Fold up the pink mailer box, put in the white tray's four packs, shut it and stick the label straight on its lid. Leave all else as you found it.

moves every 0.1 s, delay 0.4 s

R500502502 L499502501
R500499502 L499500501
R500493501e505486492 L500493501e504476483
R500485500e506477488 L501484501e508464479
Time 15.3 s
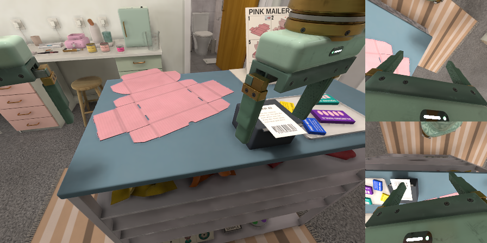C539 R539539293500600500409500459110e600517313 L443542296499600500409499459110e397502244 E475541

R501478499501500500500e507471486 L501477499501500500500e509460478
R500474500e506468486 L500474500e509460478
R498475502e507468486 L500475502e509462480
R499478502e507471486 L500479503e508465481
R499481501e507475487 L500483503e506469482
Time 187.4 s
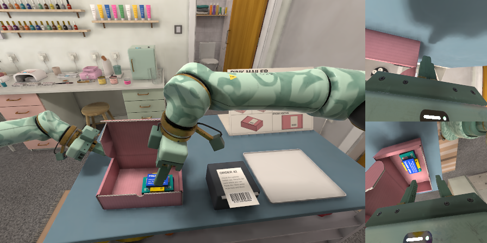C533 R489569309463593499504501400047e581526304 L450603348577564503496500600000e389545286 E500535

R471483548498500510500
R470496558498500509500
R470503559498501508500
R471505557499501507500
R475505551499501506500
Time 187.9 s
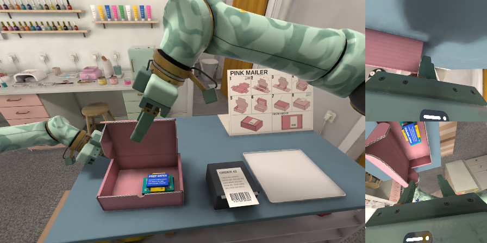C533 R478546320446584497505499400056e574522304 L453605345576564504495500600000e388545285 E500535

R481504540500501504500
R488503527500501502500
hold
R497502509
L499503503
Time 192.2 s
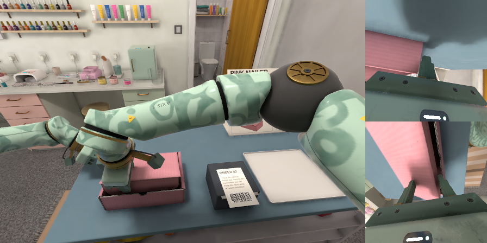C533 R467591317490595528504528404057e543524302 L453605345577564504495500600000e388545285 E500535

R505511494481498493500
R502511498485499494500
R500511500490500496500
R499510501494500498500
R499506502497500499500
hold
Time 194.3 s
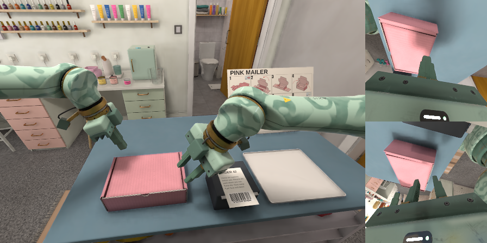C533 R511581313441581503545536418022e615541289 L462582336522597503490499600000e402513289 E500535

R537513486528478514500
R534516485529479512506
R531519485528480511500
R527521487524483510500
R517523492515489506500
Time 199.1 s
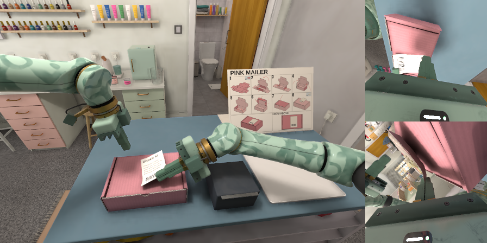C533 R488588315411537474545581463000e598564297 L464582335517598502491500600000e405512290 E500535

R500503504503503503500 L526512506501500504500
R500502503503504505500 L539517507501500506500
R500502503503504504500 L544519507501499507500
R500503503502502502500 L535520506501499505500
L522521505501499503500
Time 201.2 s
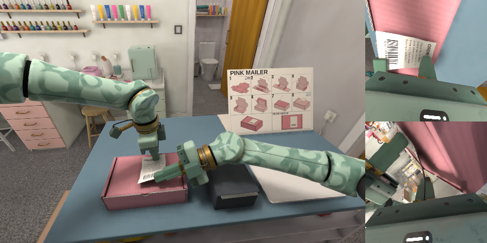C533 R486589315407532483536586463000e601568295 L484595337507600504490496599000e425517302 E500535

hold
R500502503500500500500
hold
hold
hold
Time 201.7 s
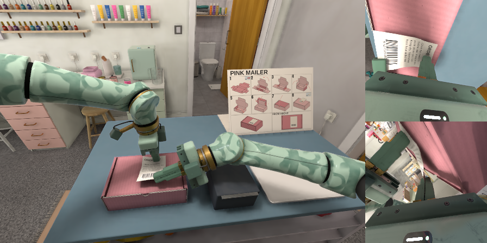C533 R486589315407531483536586463000e601568295 L484596337507600504490497599000e425517302 E500535

R501503503500500499512
hold
hold
R500502504
R504501506500500498500
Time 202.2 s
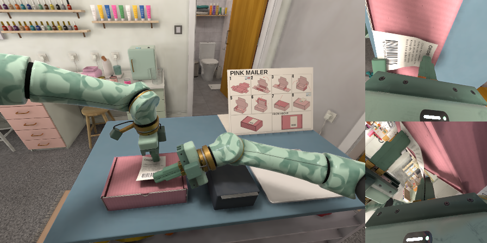C533 R486589315406531483535586463001e601568295 L484596336507600504490497599000e425517302 E500535

R513497507500500495500
R524494509501499493512 L499504504
R533491512505499490500 L499498503
R538490514508499487520 L500495498
R541488516511499484500 L502495489
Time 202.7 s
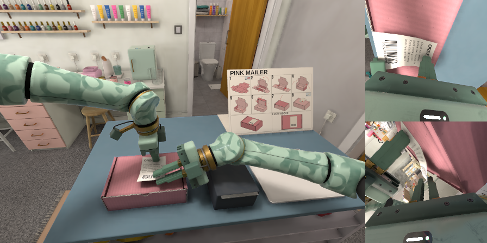C533 R488588315407533483537585463012e602566295 L484596337507600504490496599000e425517302 E500535

R540489515511499484509 L502501486
R534491513509500486500 L501508492
R523495510506500490500 L501511499
R511498507
L501503502
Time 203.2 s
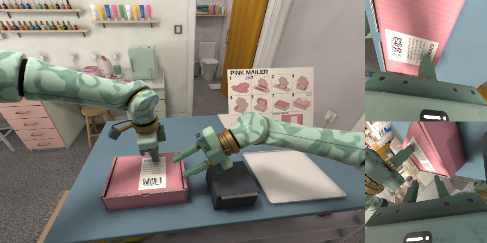C533 R506581320417554488555579474050e613548291 L484595333506600504490496599000e424515300 E500535

L501498502
L502495498
L502495489
L503501485
L502508492
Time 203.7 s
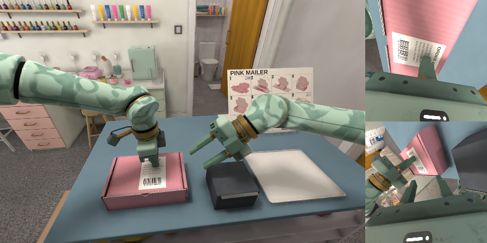C533 R515579323423564492564574480050e615543290 L484596331506600505490496599000e424515300 E500535

L501511499
hold
L501503502
L501498501
L501495497
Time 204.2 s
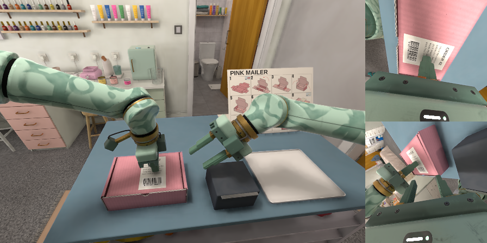C533 R515579323423564492564574480050e615543290 L485597326506600505490496599000e422514300 E500535

L502495489
L503501486
L502508492
L501511499
L501507502
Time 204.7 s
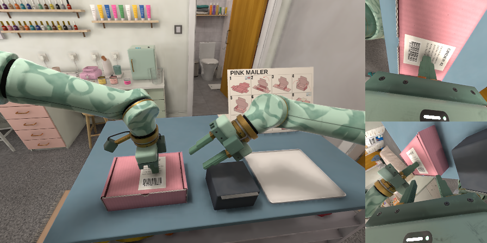C533 R515579323423564492564574480050e615543289 L485595324506600504490496599000e422512298 E500535

L501503502
L501498501
L502494497
L502495490
L502501486
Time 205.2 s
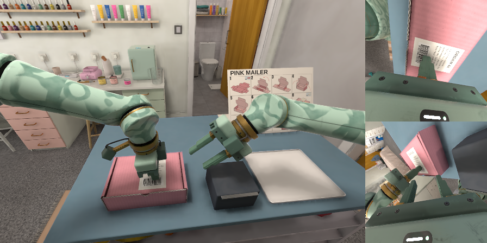C533 R515579323423564492564574480050e615543290 L485597320506600505490496599000e422513299 E500535

L502508491
L502511498
hold
hold
hold
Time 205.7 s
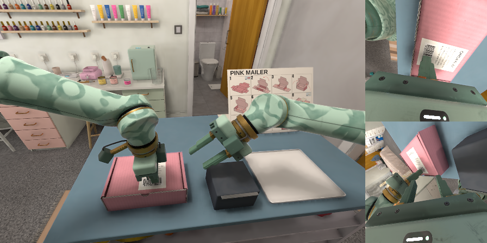C533 R515579323423564492564574480050e615543290 L486596315506600505490496599000e421511298 E500535

L499492503e495483489
L495480504499500499514e488477483
L480475510500500497500
L463477515500500495518
L453481519499500494500
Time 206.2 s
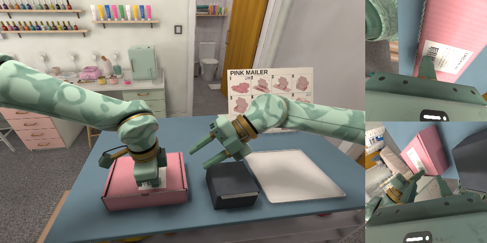C533 R515579323423564492564574480050e615543290 L486596314506600504490496599000e421510297 E500535

L451482520499501494514
L451483520499501495500
L450483520500500495513e455509463
L451485519500500495500e459512464
L453486519499500495506e465513467
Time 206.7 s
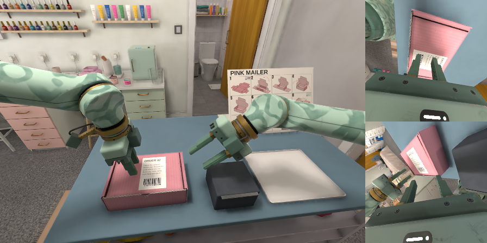C533 R515579323423564492564574480050e615543290 L467584321515599504490498599041e402510287 E500535

L464489515499500496500e474509472
L475493511
L487497507500500499500
L496499505
hold
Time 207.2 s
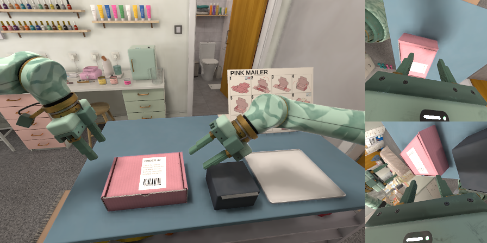C533 R515579323423564492564574480050e615543290 L443575330525597503490500600060e386517276 E500535

hold
hold
hold
hold
hold
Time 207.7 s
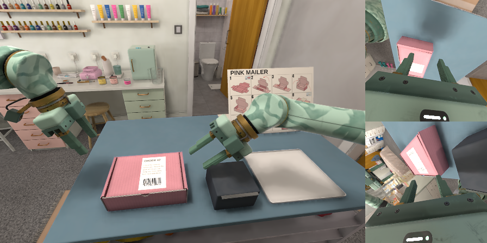C533 R515579322423564492564574480050e615543290 L440574331526597503490500600060e385517275 E500535

hold
hold
hold
hold
hold
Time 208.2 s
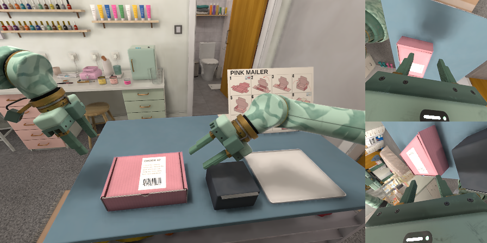C533 R515579322423564492564574480050e615543290 L440574331526597503490500600060e385517275 E500535

hold
hold
hold
hold
hold
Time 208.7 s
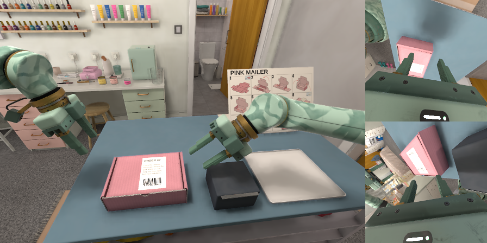C533 R515579322423564492564574480050e615543290 L440574331526597503490500600060e385517275 E500535

done
